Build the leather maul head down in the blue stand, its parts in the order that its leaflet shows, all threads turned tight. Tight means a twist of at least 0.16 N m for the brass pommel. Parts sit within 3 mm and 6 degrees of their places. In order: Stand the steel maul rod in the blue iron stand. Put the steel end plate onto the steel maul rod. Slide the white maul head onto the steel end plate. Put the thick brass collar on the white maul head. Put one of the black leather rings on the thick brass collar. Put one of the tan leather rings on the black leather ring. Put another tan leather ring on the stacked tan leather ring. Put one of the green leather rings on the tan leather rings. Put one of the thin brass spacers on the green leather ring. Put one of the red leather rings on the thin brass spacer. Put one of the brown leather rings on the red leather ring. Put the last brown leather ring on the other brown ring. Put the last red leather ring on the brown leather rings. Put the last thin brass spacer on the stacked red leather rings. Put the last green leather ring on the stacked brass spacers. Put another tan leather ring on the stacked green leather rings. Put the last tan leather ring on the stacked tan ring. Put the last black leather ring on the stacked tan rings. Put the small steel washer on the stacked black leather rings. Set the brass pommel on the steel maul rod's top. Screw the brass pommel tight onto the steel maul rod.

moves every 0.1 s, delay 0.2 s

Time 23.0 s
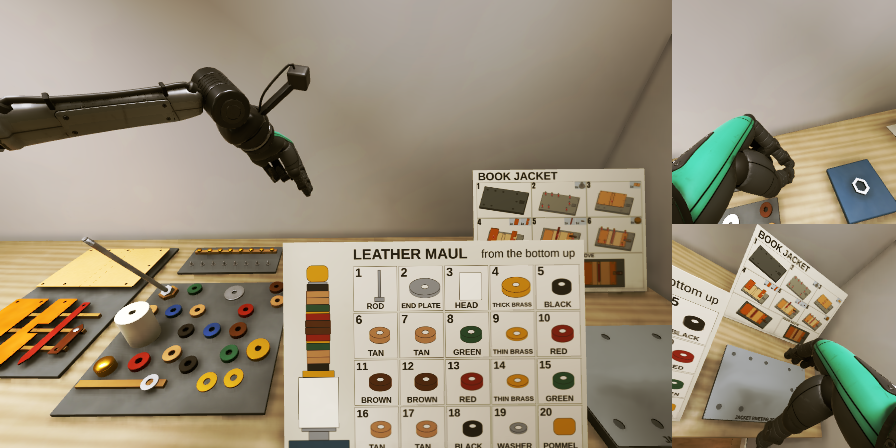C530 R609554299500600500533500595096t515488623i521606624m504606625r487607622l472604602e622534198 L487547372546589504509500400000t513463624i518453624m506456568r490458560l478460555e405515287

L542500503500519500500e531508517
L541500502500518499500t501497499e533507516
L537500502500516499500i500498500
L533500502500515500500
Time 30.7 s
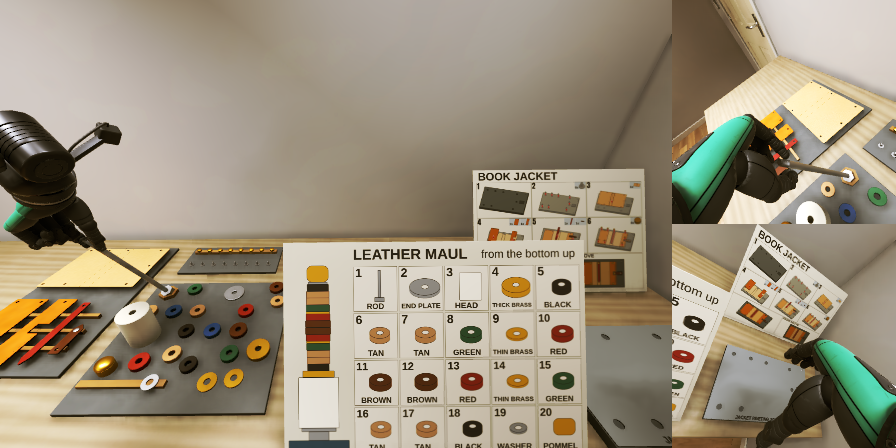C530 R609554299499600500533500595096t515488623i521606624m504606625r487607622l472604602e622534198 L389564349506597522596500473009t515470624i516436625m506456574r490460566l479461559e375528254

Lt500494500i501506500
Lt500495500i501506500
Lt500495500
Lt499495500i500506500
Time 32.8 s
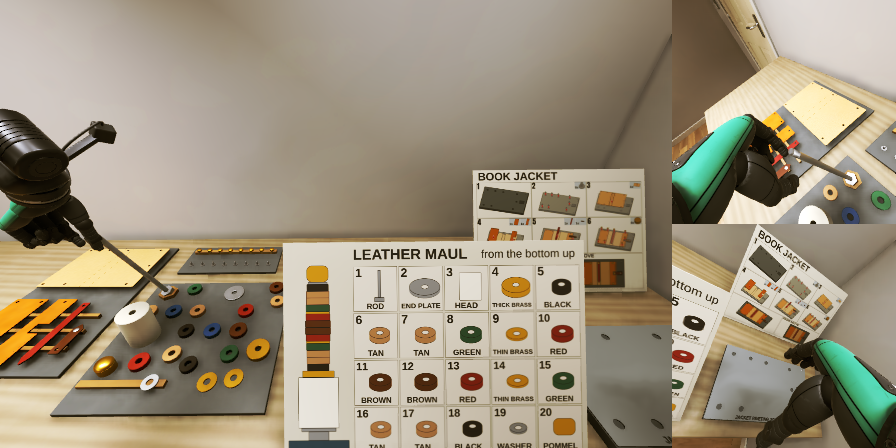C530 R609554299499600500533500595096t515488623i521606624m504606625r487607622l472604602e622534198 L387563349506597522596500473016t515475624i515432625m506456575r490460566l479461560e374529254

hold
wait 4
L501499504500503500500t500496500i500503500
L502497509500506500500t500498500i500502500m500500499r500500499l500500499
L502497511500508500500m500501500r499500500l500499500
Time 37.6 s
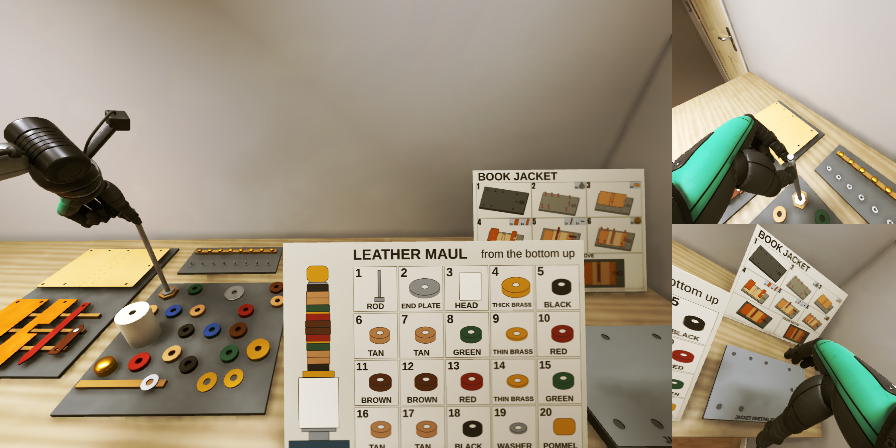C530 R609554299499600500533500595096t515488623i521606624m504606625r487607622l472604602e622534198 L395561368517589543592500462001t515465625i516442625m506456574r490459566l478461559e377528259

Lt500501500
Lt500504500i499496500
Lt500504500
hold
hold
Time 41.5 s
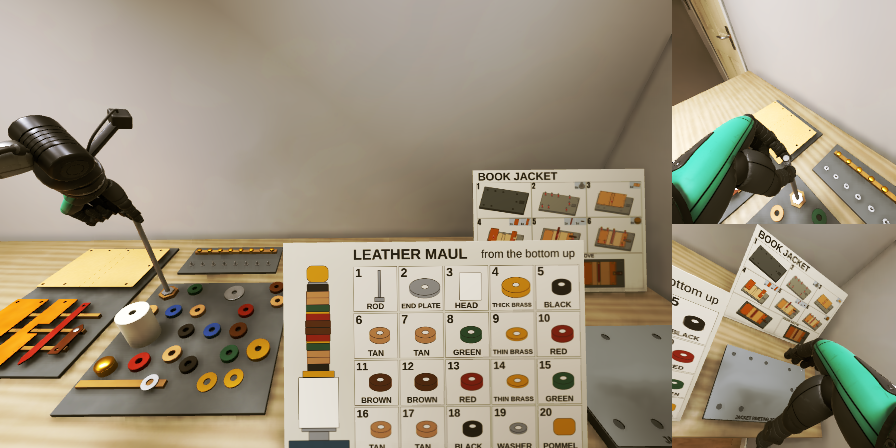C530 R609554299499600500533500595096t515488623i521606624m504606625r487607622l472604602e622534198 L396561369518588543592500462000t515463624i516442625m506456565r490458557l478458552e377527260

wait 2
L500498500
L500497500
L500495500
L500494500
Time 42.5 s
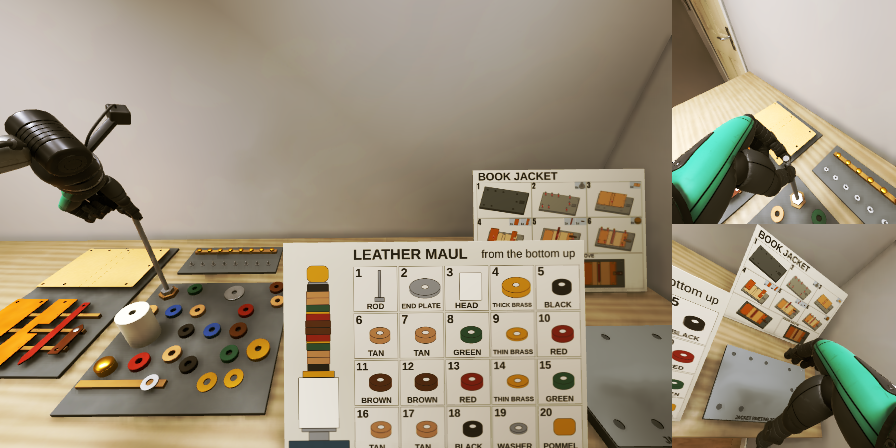C530 R609554299499600500533500595096t515488623i521606624m504606625r487607622l472604602e622534198 L396559369518588543592500462000t515463624i516443625m506455563r490457556l478458551e377527260

hold
hold
L500491500
L501481500
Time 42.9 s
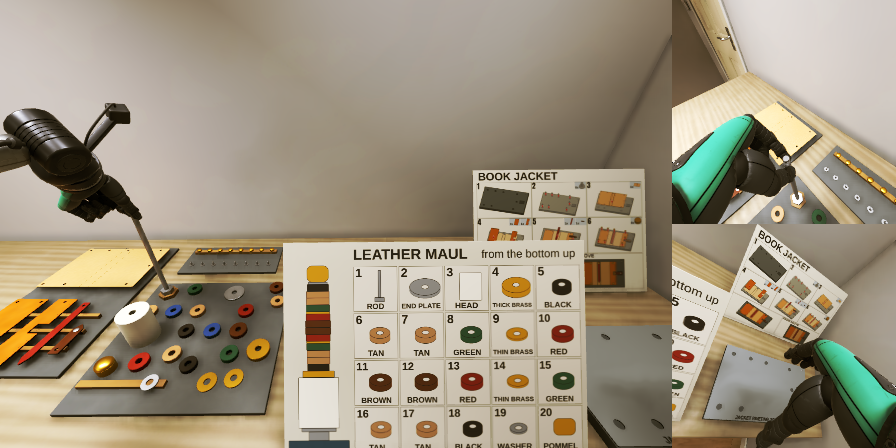C530 R609554299499600500533500595096t515488623i521606624m504606625r487607622l472604602e622534198 L396559369518588543592500462000t515463624i516443625m506455563r490457556l478458551e377527260

L504471500500501500500
L508468500
L511475500500502500500
L513486500500503500500
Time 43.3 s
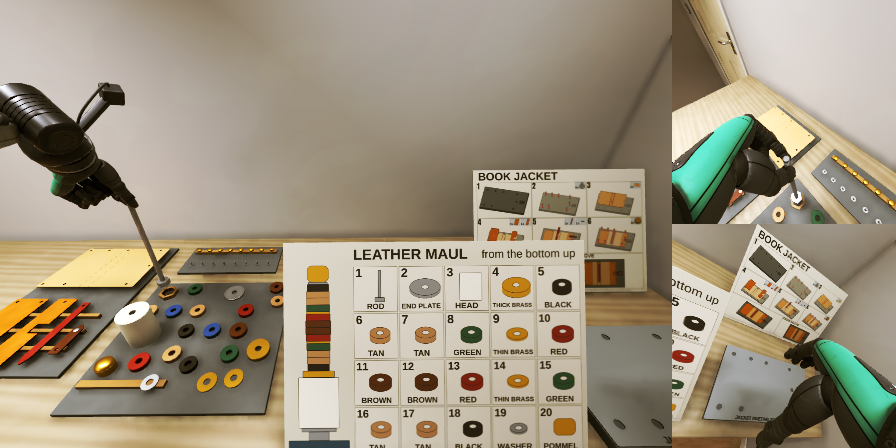C530 R609554299500600500533500595096t515488623i521606624m504606625r487607622l472604602e622534198 L397549369519588543592500461000t515463624i516443625m506455563r490457556l478458551e379524261

L519494501501504500500
L527498501501506500500t503490496l500500499e504492503
L533499501500507500500
L537498501500508500500
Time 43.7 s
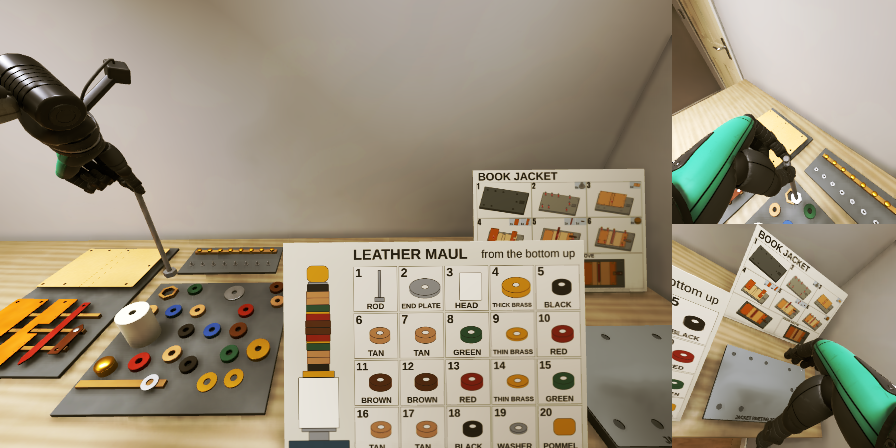C530 R609554299500600500533500595096t515488623i521606624m504606625r487607622l472604602e622534198 L404545369521588543590500457000t515463624i516443625m506455563r490457556l478458551e380523262

L542499501500509500500
L545499501500510500500
L547499501500510500500
L548499502500511500500e513490513
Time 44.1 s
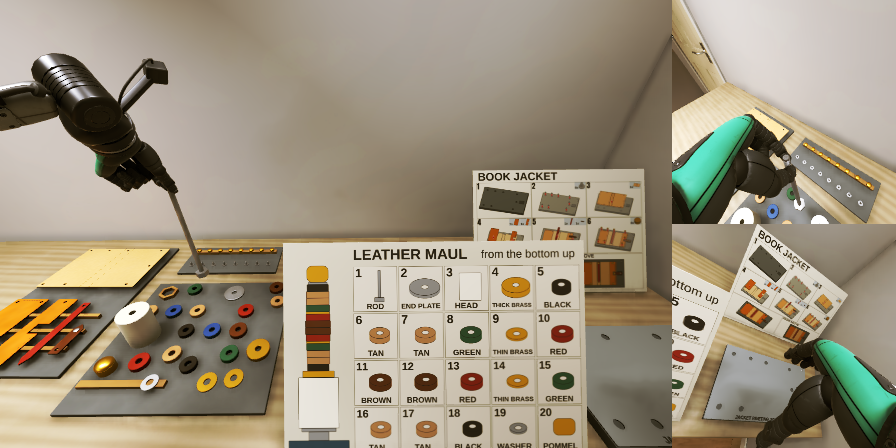C530 R609554299500600500533500595096t515488623i521606624m504606625r487607622l472604602e622534198 L423545370526588539583500444000t516463624i516443625m506455563r490457556l478458550e384519267

L549499502500511499500e515489514
L549499501500511499500e516491515
L549499501500510500500e518491516
L549499502500510500500e519490515
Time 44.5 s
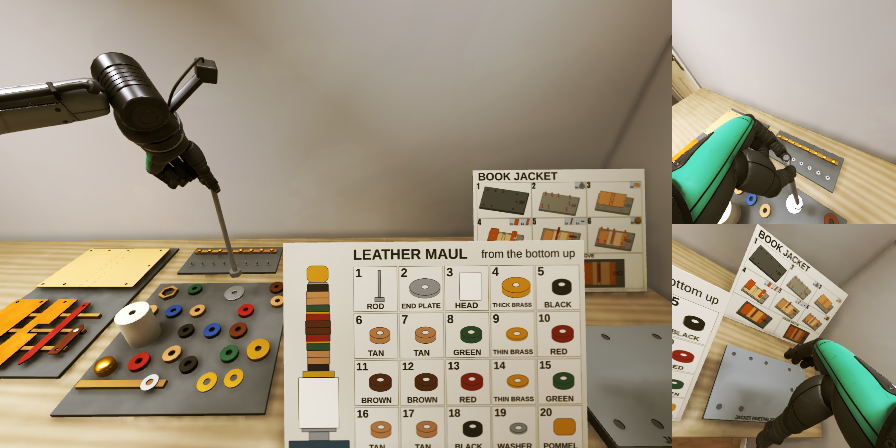C530 R609554299500600500533500595096t515488623i521606624m504606625r487607622l472604602e622534198 L441545370531588535575500434000t516463624i516443625m506455563r490457556l478458550e388516271

L549498502500511499500t501490497
L549498502500511499500
L549499501500511500500
L549499502501511500500e525494516
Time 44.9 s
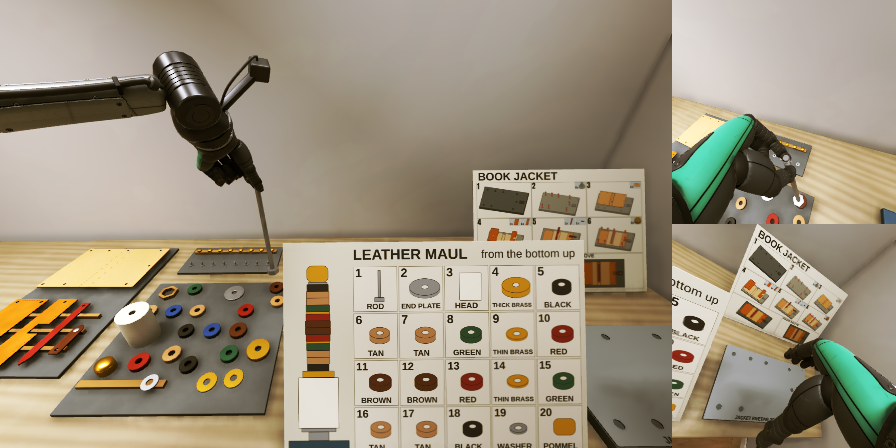C530 R609554299500600500533500595096t515488623i521606624m504606625r487607622l472604602e622534198 L465545371537588529562500422000t516463624i516443625m506455563r490457556l478458550e399511280

L549499502501510500500e526494515
L549499502500510500500e527497515
L549499501500511499500e528497514
L549499502500511499500
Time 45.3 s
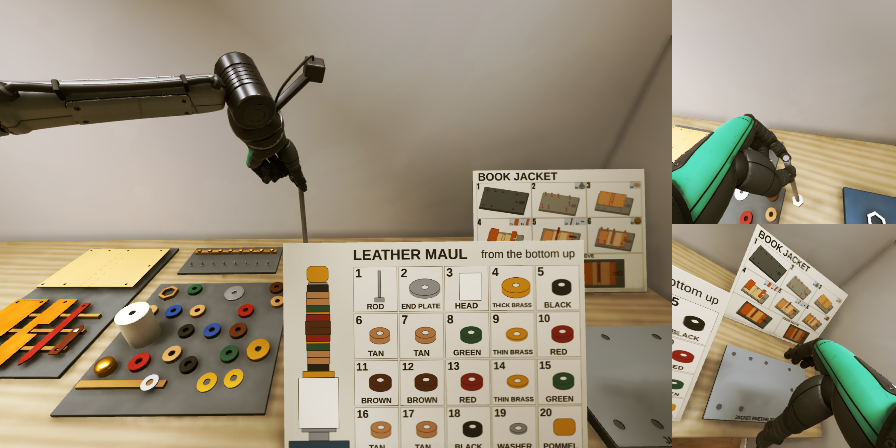C530 R609554300500600500532500595096t515488623i521606624m504606625r487607622l472604602e622534198 L484545371540589524551500414000t515463624i516443625m506455563r490457556l478458550e407510285

L547498502501510500500
L546499501500510500500
L542499501500509500500
L538499501501508499500e526501507
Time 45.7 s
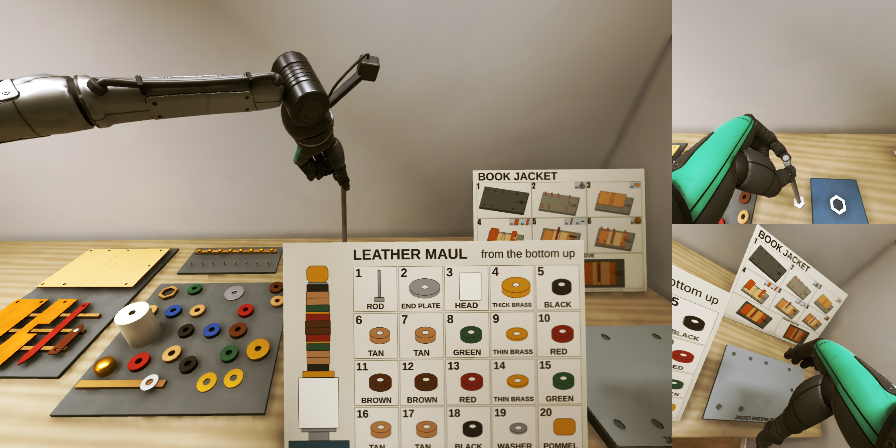C530 R609554299500600500533500595096t515488623i521606624m504606625r487607622l472604602e622534198 L505545371543589517537500407000t515463624i516443625m506455563r490457556l478458550e420509291

L534499501501507499500e526500506
L530499501500506500500
L523506501500505500500
L516514500500504499500
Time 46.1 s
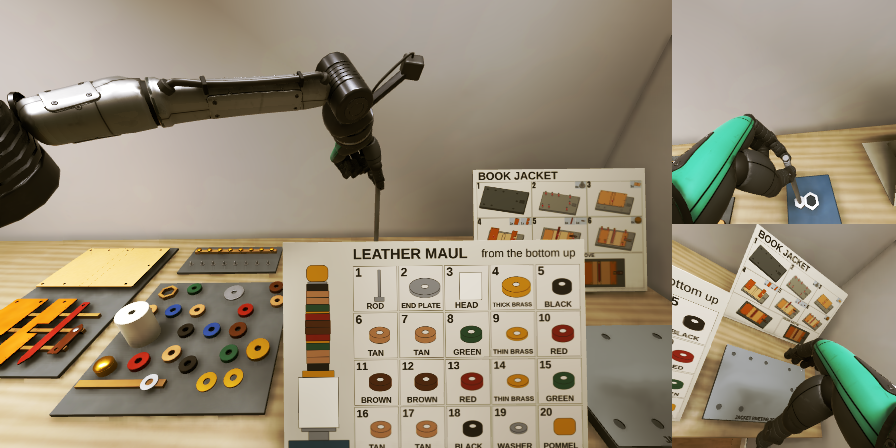C530 R609554299500600500533500595096t515488623i521606624m504606625r487607622l472604602e622534198 L521545372545588512526500403000t515463624i516443625m506455563r490457556l478458550e432510295

L511513500
L508508500501502500500
L504503500501501500500
hold
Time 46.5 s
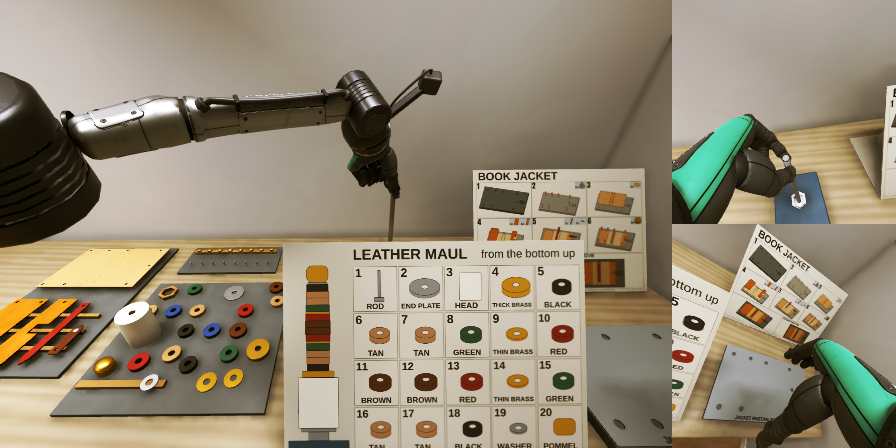C530 R609554299499600500532500595096t515488623i521606624m504606625r487607622l472604602e622534198 L528550372546588509521499402000t515463624i516443625m506455563r490457556l478458550e437513297

hold
hold
hold
hold
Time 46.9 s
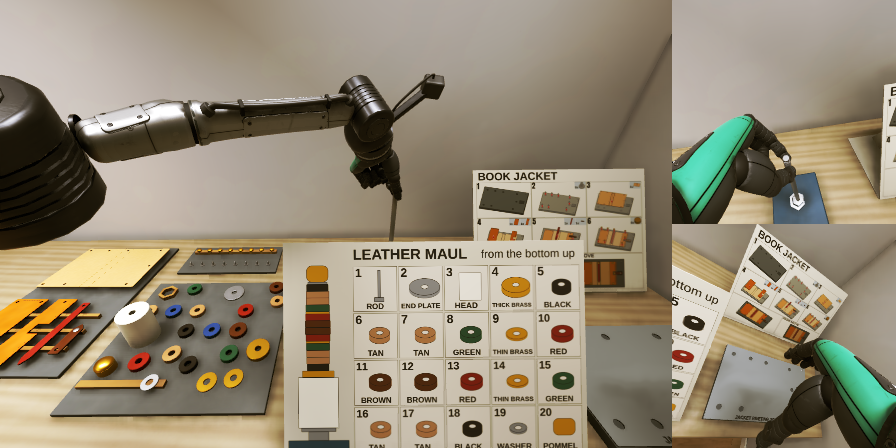C530 R609554299499600500533500595096t515488623i521606624m504606625r487607622l472604602e622534198 L528551372546588510520500402000t515463624i516443625m506455563r490457556l478458550e438514297

hold
L500500500
hold
L499501500
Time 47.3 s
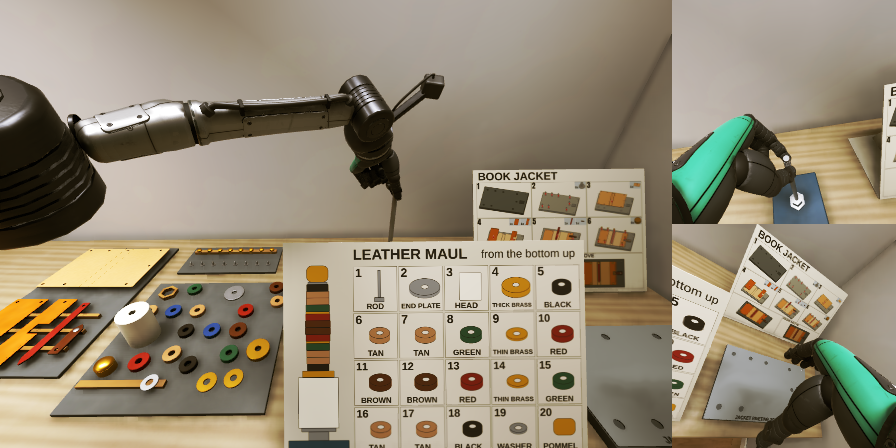C530 R609554299499600500533500595096t515488623i521606624m504606625r487607622l472604602e622534198 L528551372546588510520500402000t515463624i516443625m506455563r490457556l478458550e438514297

L498502501
L498502501
L499502501500501500500
L499502501
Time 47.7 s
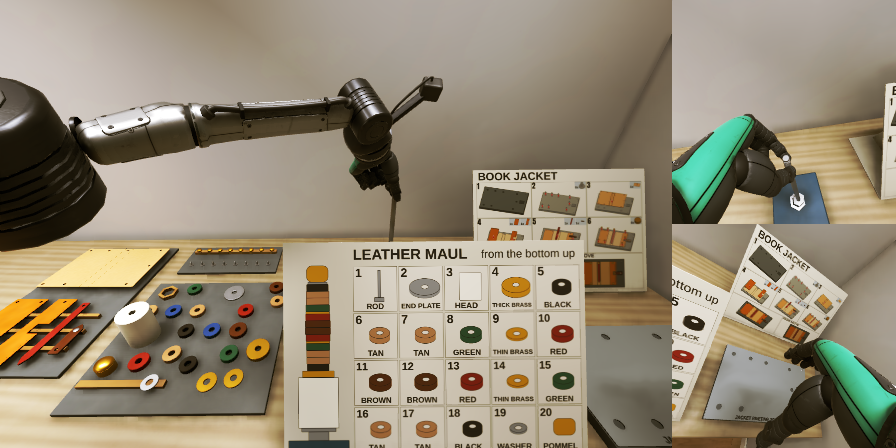C530 R609554299499600500533500595096t515488623i521606624m504606625r487607622l472604602e622534198 L528552372546588510520500402000t515463624i516443625m506455563r490457556l478458550e438514298

L499502501
L499501500
L499501500
L499500500
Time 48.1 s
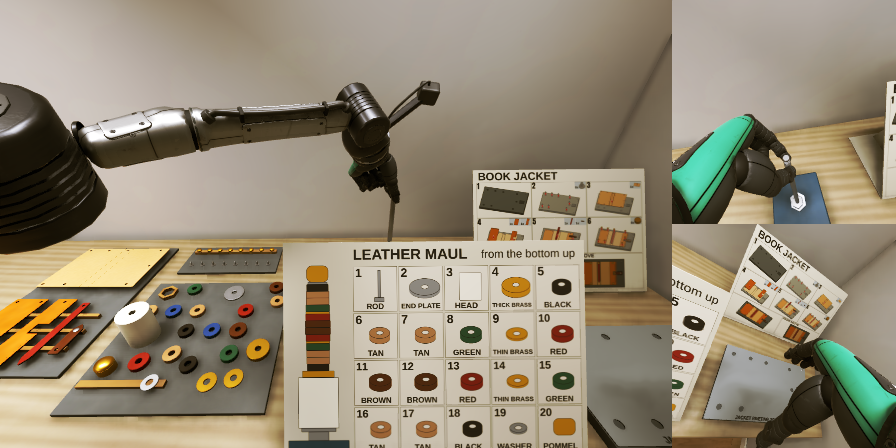C530 R609554299499600500533500595096t515488623i521606624m504606625r487607622l472604602e622534198 L528553373546588509520500402000t515463624i516443625m506455563r490457556l478458550e438515298

hold
hold
hold
hold
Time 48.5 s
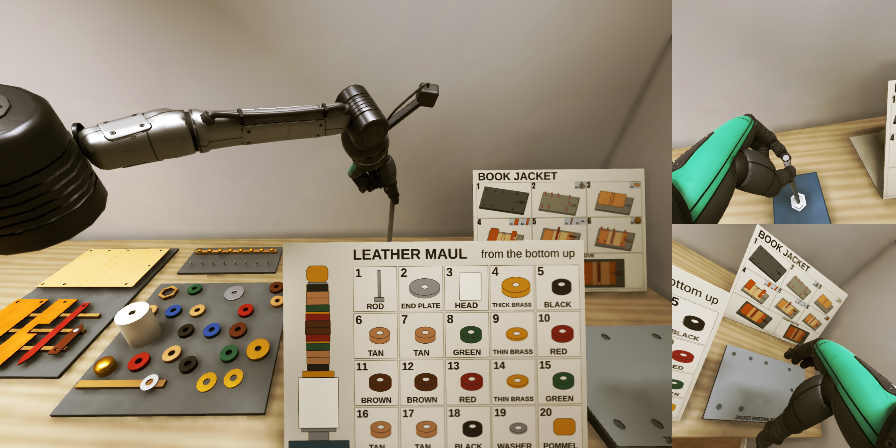C530 R609554299499600500533500595096t515488623i521606624m504606625r487607622l472604602e622534198 L528553373546588509520500402000t515463624i516443625m506455563r490457556l478458550e437515298

hold
hold
hold
hold
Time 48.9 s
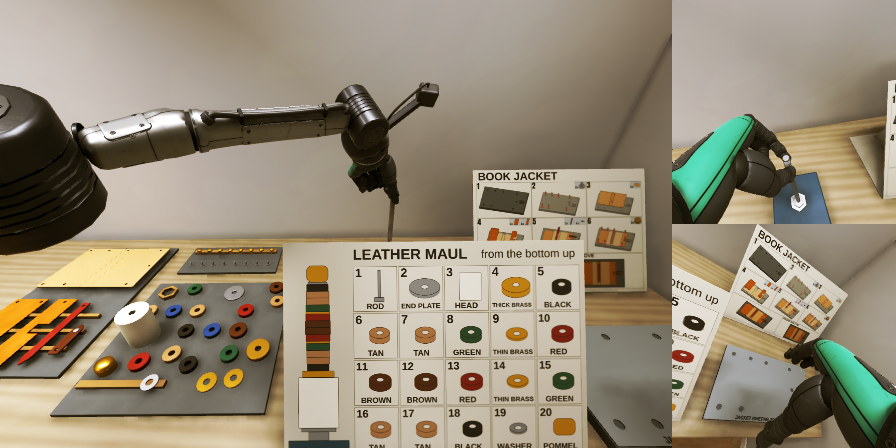C530 R609554299499600500533500595096t515488623i521606624m504606625r487607622l472604602e622534198 L528553373546588509520500402000t515463624i516443625m506455563r490457556l478458550e437515298

L500499500
hold
L500500500
Lt501490497i502511496
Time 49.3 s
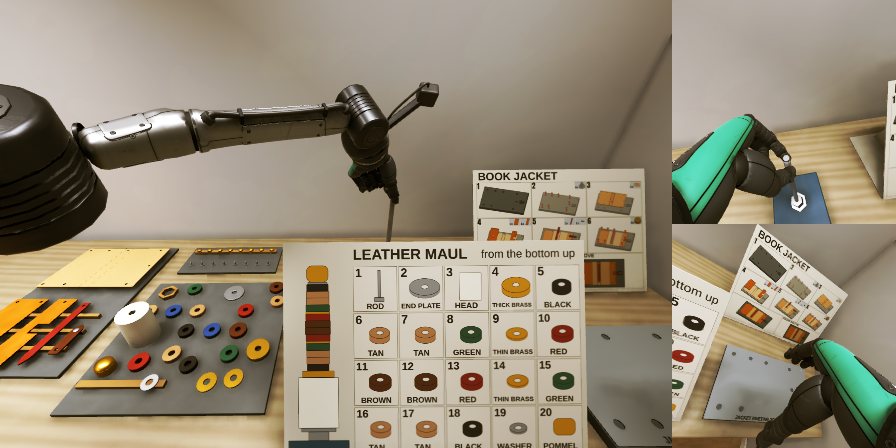C530 R609554299499600500533500595096t515488623i521606624m504606625r487607622l472604602e622534198 L528553373546588509520500402000t515463624i516443625m506455563r490457556l478458550e437515298

L500499500
L500499500
L500499500
hold
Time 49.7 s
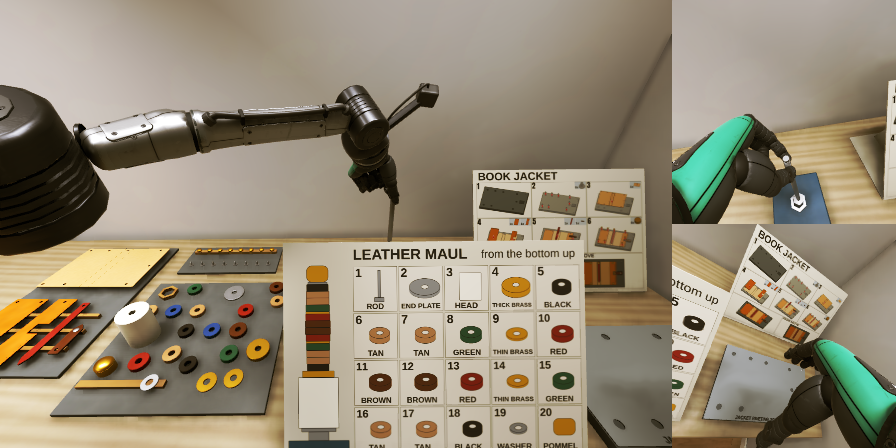C530 R609554299499600500533500595096t515488623i521606624m504606625r487607622l472604602e622534198 L528553373546588509520500402000t515463624i516443625m506455563r490457556l478458550e438515298

L500499500
hold
hold
hold
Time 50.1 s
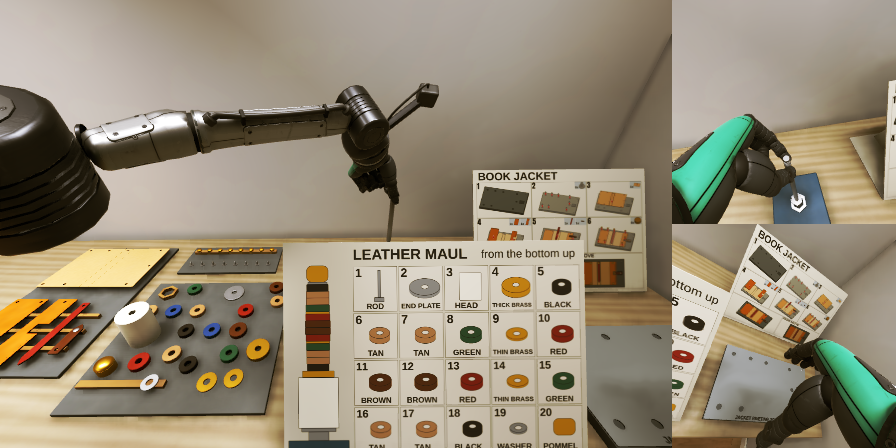C530 R609554299499600500533500595096t515488623i521606624m504606625r487607622l472604602e622534198 L528553373546588509520500402000t515463624i516443625m506455563r490457556l478458550e438516298

hold
hold
hold
L500498499
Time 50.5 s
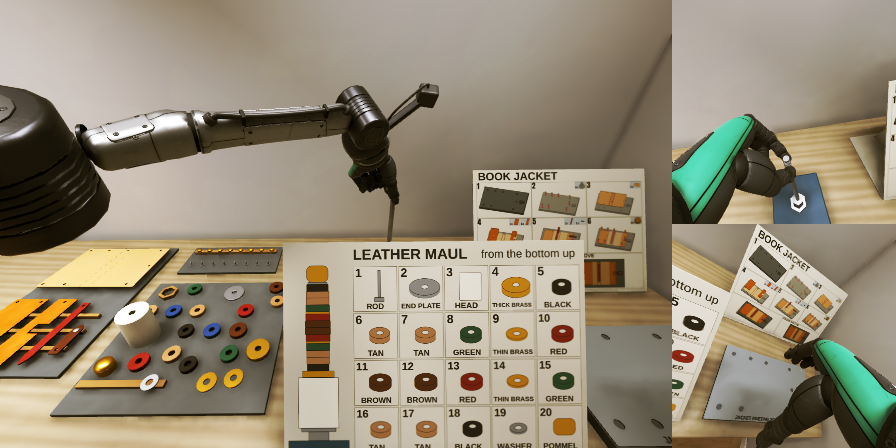C530 R609554299499600500533500595096t515488623i521606624m504606625r487607622l472604602e622534198 L528553373546588509520500402000t515463624i516443625m506455563r490457556l478458550e438516298

hold
L501498498
hold
hold
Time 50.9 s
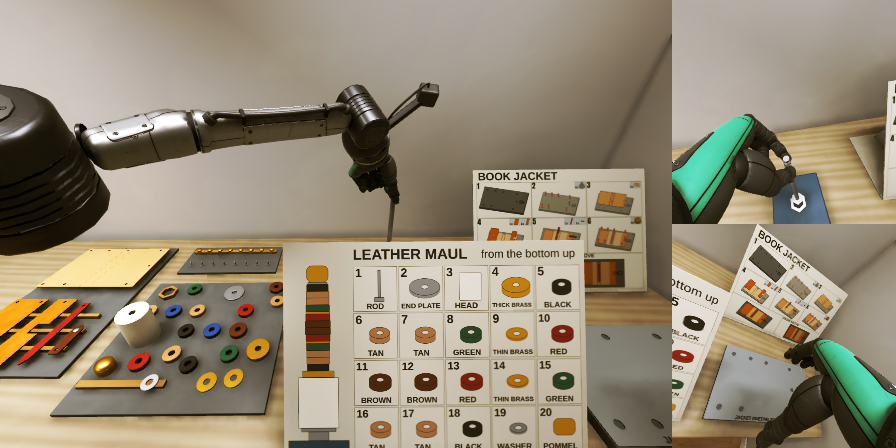C530 R609554299499600500533500595096t515488623i521606624m504606625r487607622l472604602e622534198 L528553373546588509520500402000t515463624i516443625m506455563r490457556l478458550e438515298

L500498499500499500500
hold
hold
hold
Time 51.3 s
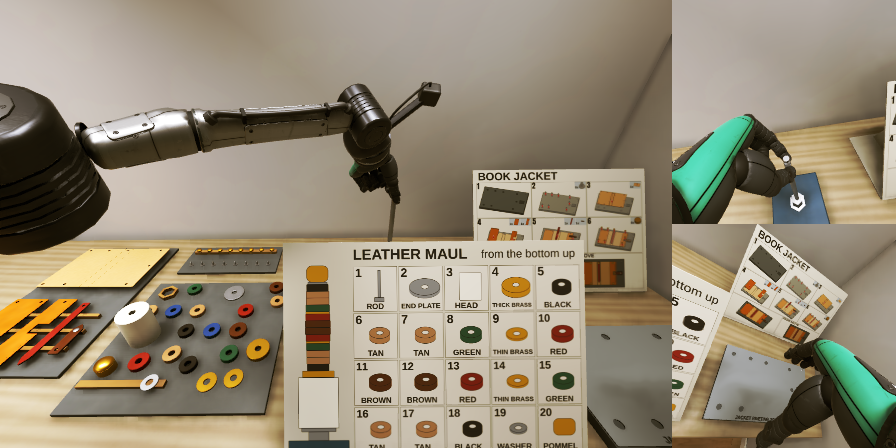C530 R609554299499600500532500595096t515488623i521606624m504606625r487607622l472604602e622534198 L528553373546588510520500402000t515463624i516443625m506455563r490457556l478458550e438515298

hold
hold
L499500499
L499502499
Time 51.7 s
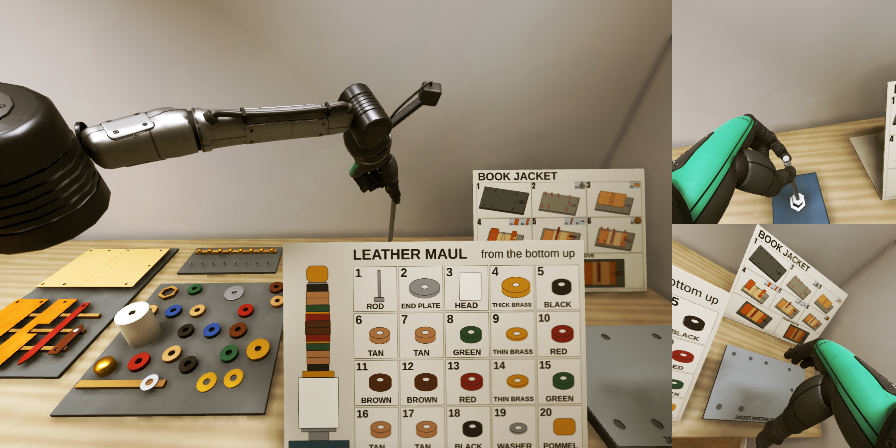C530 R609554299499600500532500595096t515488623i521606624m504606625r487607622l472604602e622534198 L528553373546588510520500402000t515463624i516443625m506455563r490457556l478458550e438515298

L500504500
L500505500
L500505499
L499505499e499498499
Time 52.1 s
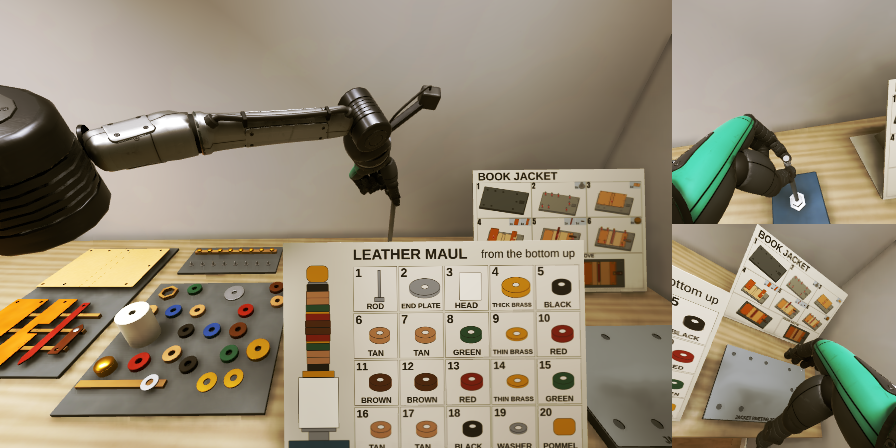C530 R609554299499600500532500595096t515488623i521606624m504606625r487607622l472604602e622534198 L528554373546588510520500402000t515463624i516443625m506455563r490457556l478458550e438516298

L499504499
L500504499t503490497
L500504500
L499505500
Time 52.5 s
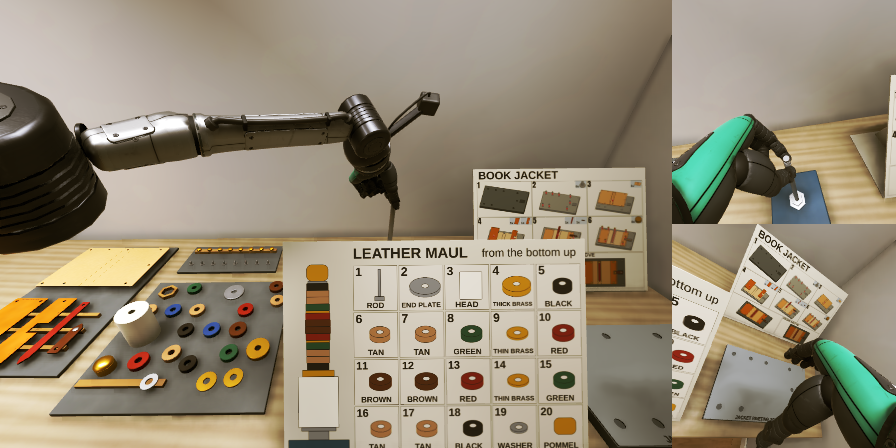C530 R609554299499600500532500595096t515488623i521606624m504606625r487607622l472604602e622534198 L528556372546588510520500402000t515463624i516443625m506455563r490457556l478458550e438515298

L500499500
hold
L500499500
hold
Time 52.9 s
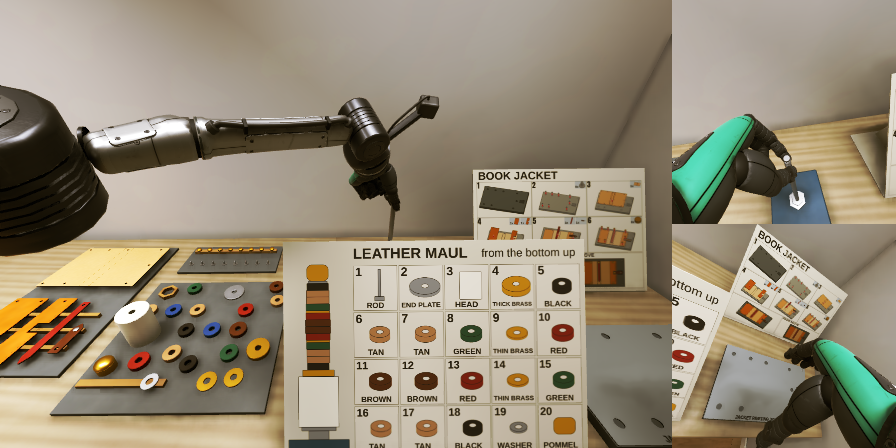C530 R609554299499600500532500595096t515488623i521606624m504606625r487607622l472604602e622534198 L528557373546588510520500402000t516463624i516443625m506455563r490457556l478458550e438516298

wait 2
L500500500t500491497i501508497
Lt500496499i500503499
Lt500501500i500499500
Li500499500
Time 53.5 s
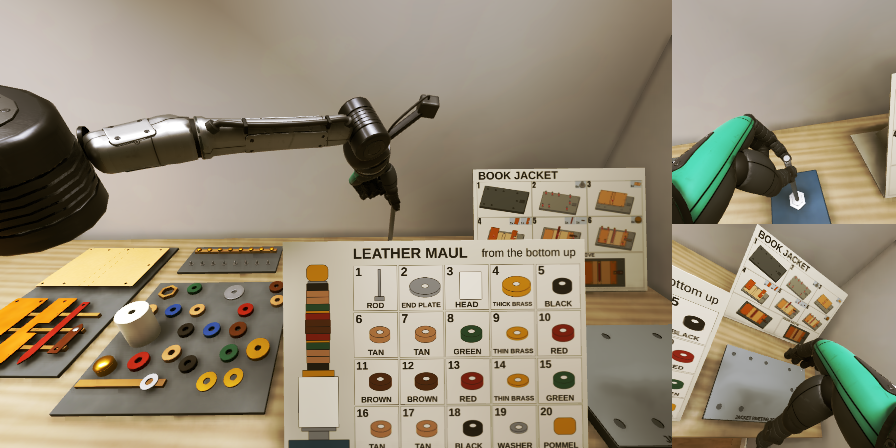C530 R609554299499600500532500595096t515488623i521606624m504606625r487607622l472604602e622534198 L528557373546588510520500402000t516463624i516443625m506455563r490457556l478458550e438516298

Lt500502500i500499500
Lt500502500i500498500
Lt500505500i499496500m500500501
Lt500506500i499494500m500499503r500501502l500501501
